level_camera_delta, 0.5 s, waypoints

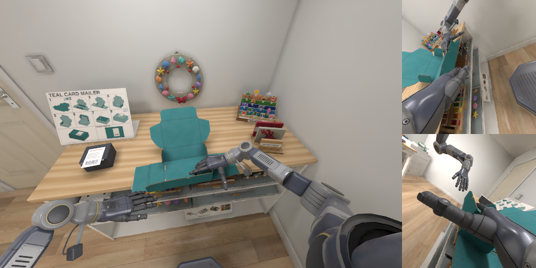R 23 616 374, -45 88 -12, -87 -47 -15, 84, tips 123 19 41, 26 140 102, 4 96 127, -13 91 122, -32 92 108. L -266 595 178, 3 100 1, -85 3 -53, 30, tips 56 -104 74, 27 -143 97, 4 -153 102, -18 -145 97, -40 -123 85. Base. Camera 1430, 0 67 74, 100 0 0

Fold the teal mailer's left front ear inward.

R500502500500500500498t500500501i500500499m500498496r500500500l500500500 L480490560501499500501t501500500i500500500m500501501r500500500l500500500 B501500500
